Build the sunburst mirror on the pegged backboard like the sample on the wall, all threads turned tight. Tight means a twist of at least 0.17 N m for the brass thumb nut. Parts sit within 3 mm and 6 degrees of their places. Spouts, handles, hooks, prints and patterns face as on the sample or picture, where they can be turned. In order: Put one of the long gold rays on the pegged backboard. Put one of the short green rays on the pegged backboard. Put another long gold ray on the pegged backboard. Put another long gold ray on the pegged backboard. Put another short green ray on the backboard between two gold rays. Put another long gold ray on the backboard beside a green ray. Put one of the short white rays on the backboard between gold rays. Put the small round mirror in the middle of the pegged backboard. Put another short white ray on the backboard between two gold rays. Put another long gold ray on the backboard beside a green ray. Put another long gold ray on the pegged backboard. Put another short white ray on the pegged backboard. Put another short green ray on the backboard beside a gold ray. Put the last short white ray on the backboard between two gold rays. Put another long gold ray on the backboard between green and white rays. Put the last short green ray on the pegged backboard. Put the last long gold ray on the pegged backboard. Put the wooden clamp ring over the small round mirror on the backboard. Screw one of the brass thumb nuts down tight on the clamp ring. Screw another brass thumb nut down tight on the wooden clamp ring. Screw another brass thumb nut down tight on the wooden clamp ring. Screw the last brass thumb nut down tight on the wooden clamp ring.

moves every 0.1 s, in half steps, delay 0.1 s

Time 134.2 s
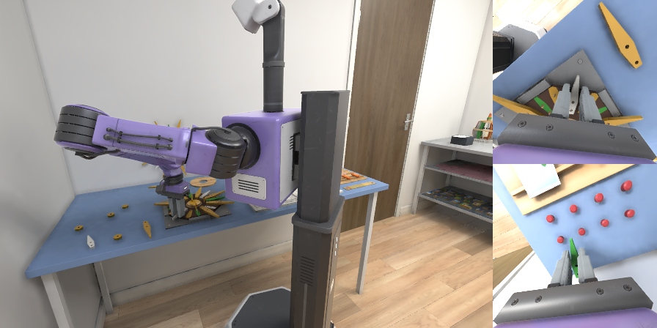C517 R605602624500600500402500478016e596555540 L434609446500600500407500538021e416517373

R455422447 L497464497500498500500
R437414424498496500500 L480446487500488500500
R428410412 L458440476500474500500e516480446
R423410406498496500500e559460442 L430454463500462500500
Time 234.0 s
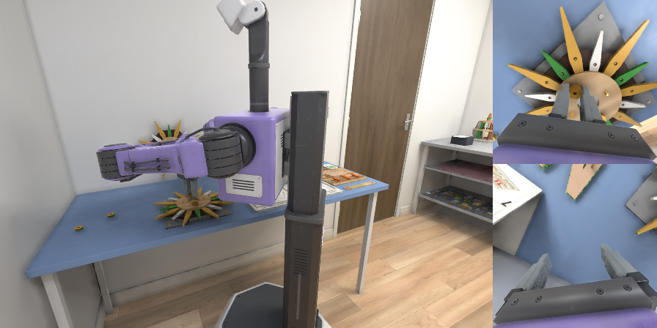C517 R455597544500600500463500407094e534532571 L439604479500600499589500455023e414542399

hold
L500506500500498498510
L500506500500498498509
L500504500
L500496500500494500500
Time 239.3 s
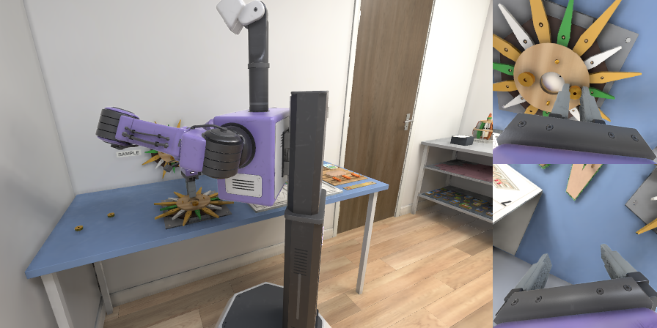C517 R455597544500600500463500407094e534532571 L439604479500600500470500595023e416523403

L500502500500642500500
L500502500500644500500e492548488
L500502500500644500500
L500502500500644500500e494548490
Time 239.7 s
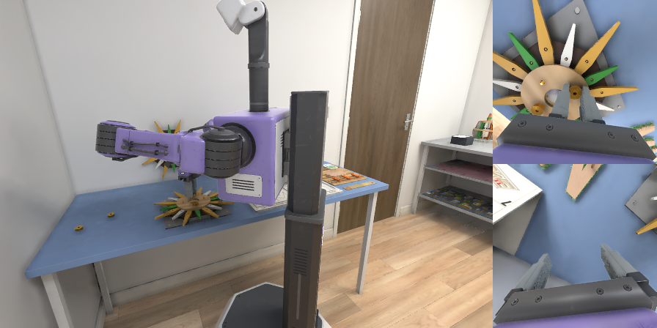C517 R455597544500600500463500407094e534532571 L439604479500600500556500583023e414530401

L500502500500644500500
L500502498500644500500e499550494
L500502498500644500500
L500502498500644500500e502550492
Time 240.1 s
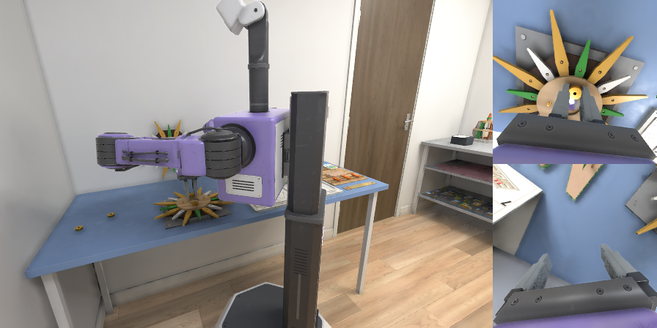C517 R455597544500600500463500407094e534532571 L439604479500600500596500527023e414537400

L500502498500644500500
L500502500500636500500e503544495
L500502500500600500500
hold
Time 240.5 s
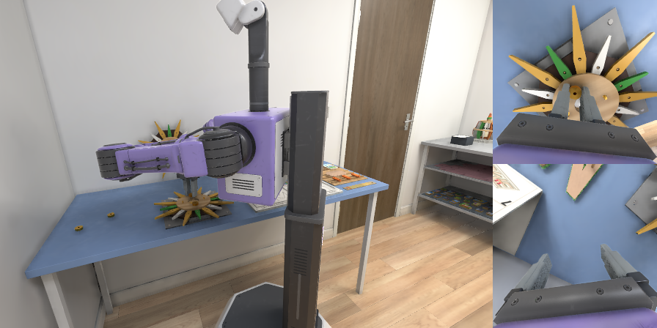C517 R455597544500600500463500407094e534532571 L439604479500600500584500445023e415544399

hold
hold
hold
hold
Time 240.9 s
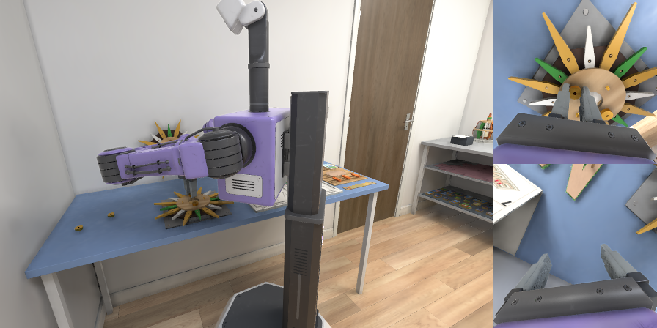C517 R455597544500600500463500407094e534532571 L439604479500600500578500438023e415545399

L500502498500498500510
L500502498500488500509
L500500500500450500500
L500498500500408500500e497472503
L500498500500376500500
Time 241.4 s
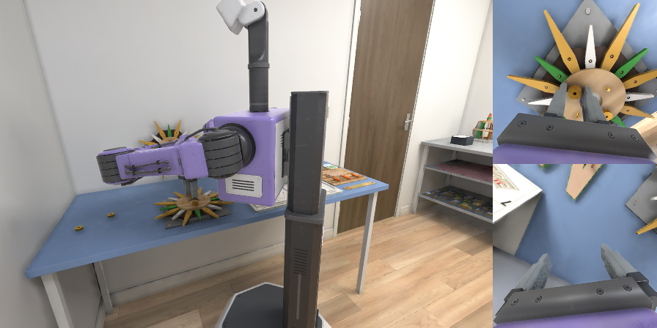C517 R455597544500600500463500407094e534532571 L439605479500600500586500449032e414542399

L502500500500362498500e499466506
L502500500500358500500
L500500500500356500500e499462504
L500500500500356500500
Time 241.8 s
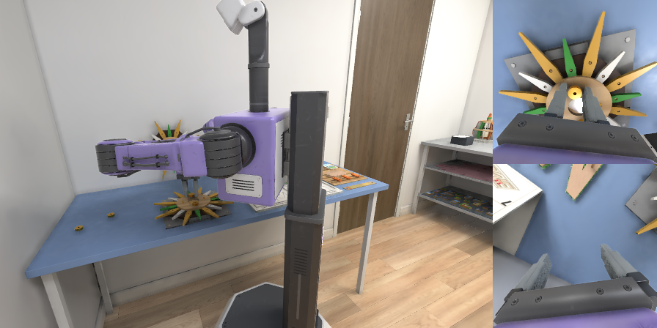C517 R455597544500600500463500407094e534532571 L439605479500600500595500531032e414536400

L500500500500356500500e501460504
L500498500500356500500
L500500500500356500500e506458512
L500500500500356500500
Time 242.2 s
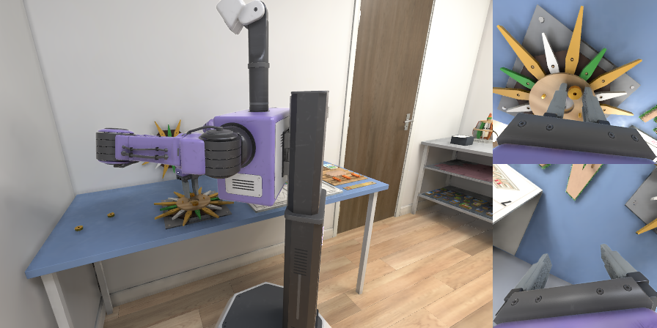C517 R455597544500600500463500407094e534532571 L439605479500600500552500585032e415529401

L500500500500358500500e506458508
L500498500500358498500
L500498500500356498500e511454513
L500500500500356500500
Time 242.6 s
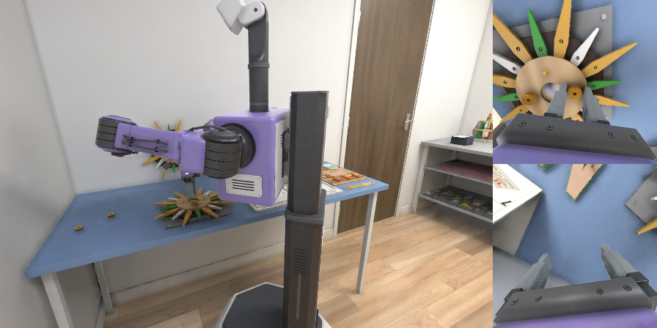C517 R455597544500600500463500407094e534532571 L439605479500600501476500597032e416521403

L500500500498356500500e516452518
L500500500498356500500
L500500498500356500500e519454517
L500500498500356500500
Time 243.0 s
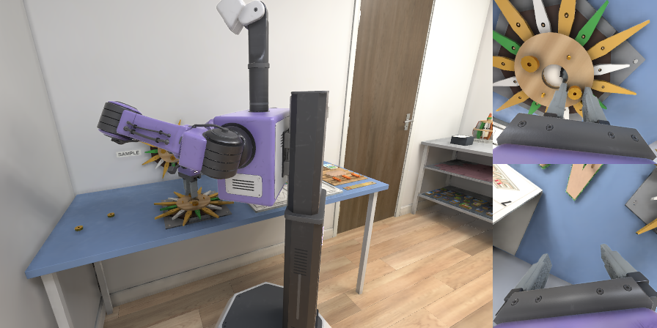C517 R455597544500600500463500407094e534532571 L439605479500600500413500549032e419513406

L500500498500358500500
L500500500500358500500e531448524
L500498500500356500500
L500498500500356500500e535452525
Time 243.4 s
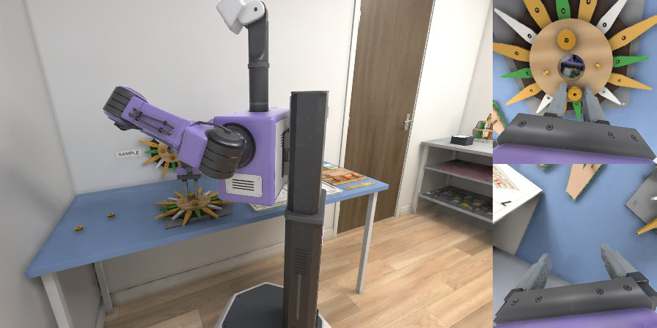C517 R455597544500600500463500407094e534532571 L439605479499600500407499463032e424505410

L500498500500356498500
L500500500500358498500
L500500500500356500500e548454532
L500500500500356500500
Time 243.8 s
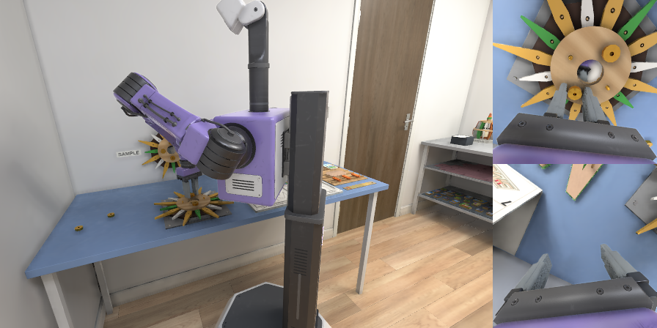C517 R455597544500600500463500407094e534532571 L439605479500600500453500412032e431496415

L500500500500364500500
L498500500500404500500
L500500500500456500486
L500500500500528500500e484510490
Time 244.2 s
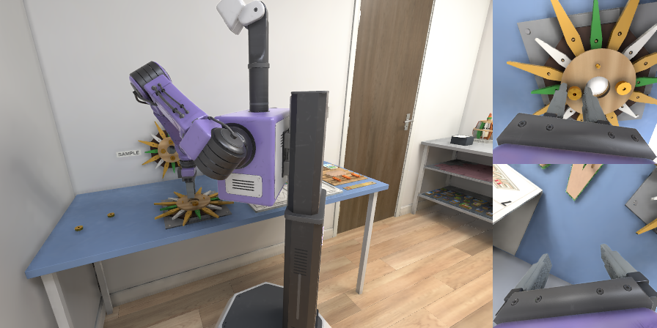C517 R455597544500600500463500407094e534532571 L439605479500600500520500402030e438491419

L500500498500586500500
L500500500500624500500e446540467
L500500500500640500493
L500500500500644500504e446550465
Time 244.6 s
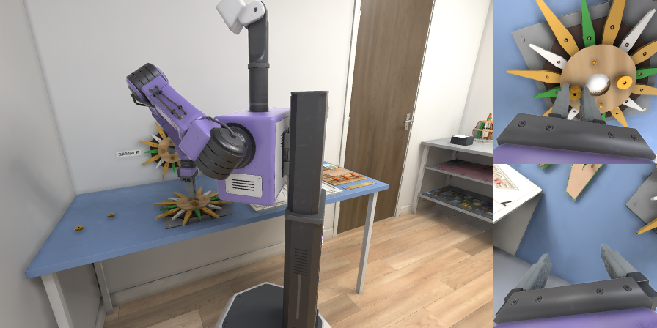C517 R455597544500600500463500407094e534532571 L439605479499600500468500405023e431496415

L500500500500644500500
L500500500500644500500e453554464
L500500500500642500500
L500500500500642500500e462558471
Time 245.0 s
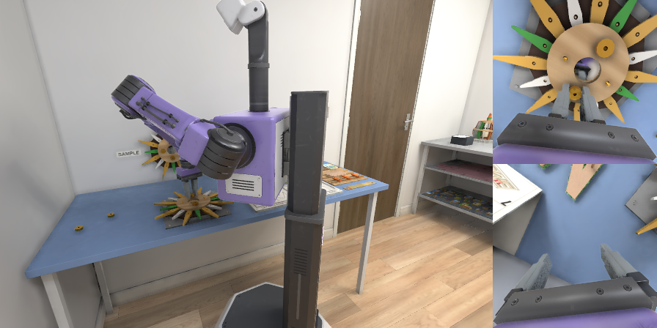C517 R455597544500600500463500407094e534532571 L439605479499600500409499457023e424504410

L500500500500642500500
L500500500500644500500e469556474
L500500500500644500500
L500500500500644500500e476554478
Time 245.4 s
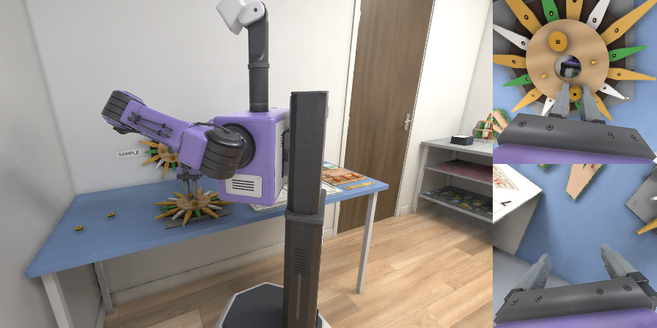C517 R455597544500600500463500407094e534532571 L439605479500600500403499526023e419513406

L500500500500644500500
L500500500500644500500e483554484
L500500500500644500500
L500500500500642500500e487552485
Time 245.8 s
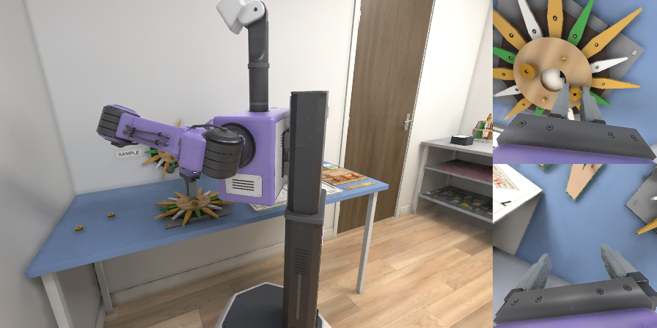C517 R455597544500600500463500407094e534532571 L439605479500600500461500592023e416521403

L500500500500642500500
L500500498500642500500e491550486
L500500498500644500500
L500500498500644500500e493552486
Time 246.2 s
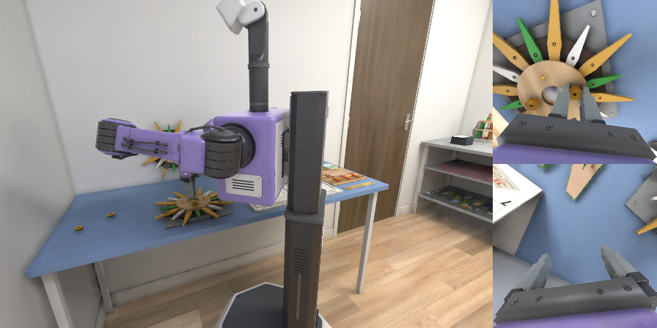C517 R455597544500600500463500407094e534532571 L439605479500600500538500593023e415529401

L500500498500644500500
L500500498500644500500e498548491
L500500498500644500500
L500500498500644500500e500548490
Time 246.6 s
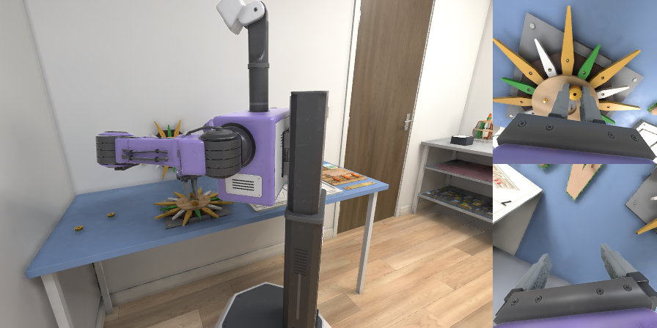C517 R455597544500600500463500407094e534532571 L439605479500600500593500537023e414536400

L500500498500644500500
L500500498500644500500e503546495
L500500498500636500500
L500500498500598500500
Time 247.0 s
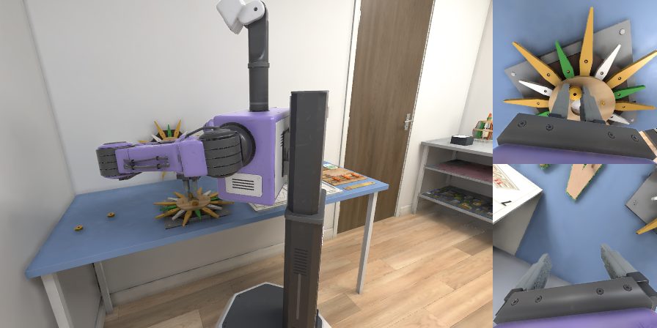C517 R455597544500600500463500407094e534532571 L439605479500600500595500468023e415543399

L500500498500556500500
hold
hold
hold
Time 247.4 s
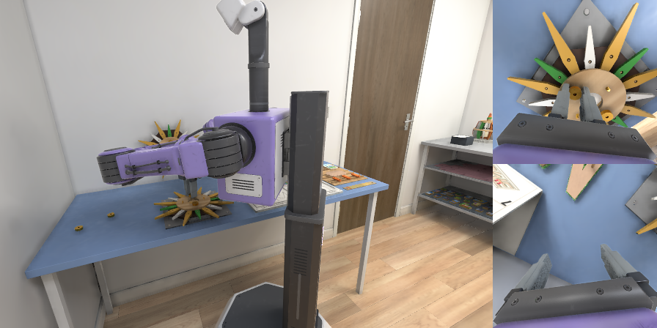C517 R455597544500600500463500407094e534532571 L439605479500600500578500438023e415545399

hold
L500500498500496500510
L500500498500496500508
L500498500
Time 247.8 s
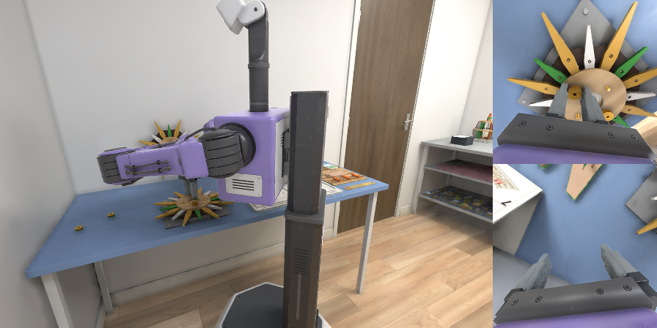C517 R455597544500600500463500407094e534532571 L439605479500600500579500439031e415545399

L500496500500494500500
L500496500500458500500e500492502
L500496500500414500500
L500498500500376500500e497470503
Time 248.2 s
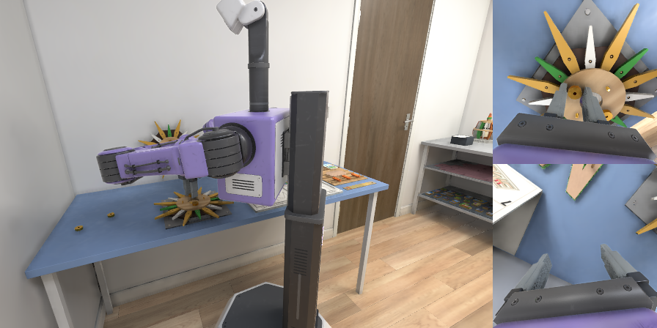C517 R455597544500600500463500407094e534532571 L439605479500600500585500447031e415543399

L500500500500362500500
L500500500500358500500e497460503
L500500500500356500500
L500498500500356500500e499458504
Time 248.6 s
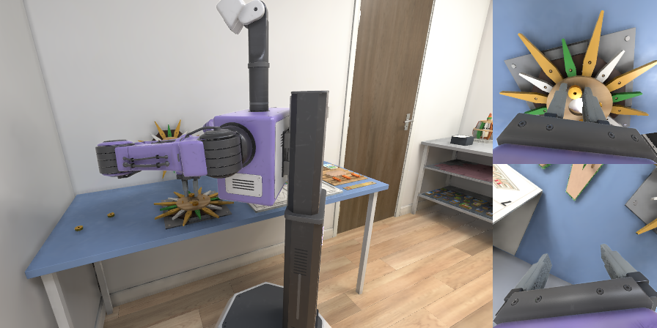C517 R455597544500600500463500407094e534532571 L439605479500600500598500519031e414537400

L500498500500356500500
L502500500500356498500e503460507
L500500500500356500500
L500500500500356500500e506456510
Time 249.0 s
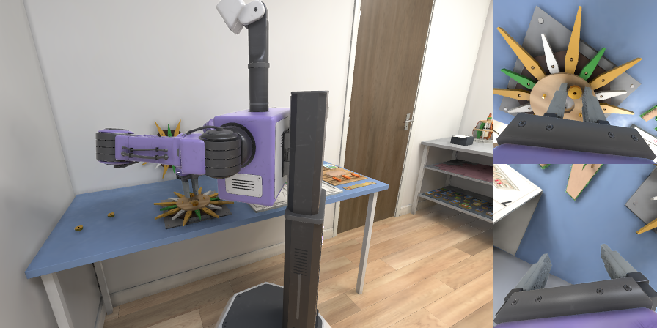C517 R455597544500600500463500407094e534532571 L439605479500600500545500589031e414529401

L500498500500358500500
L500500500500358498500e508454508
L500500500500356498500e511454513
L500500500500356500500
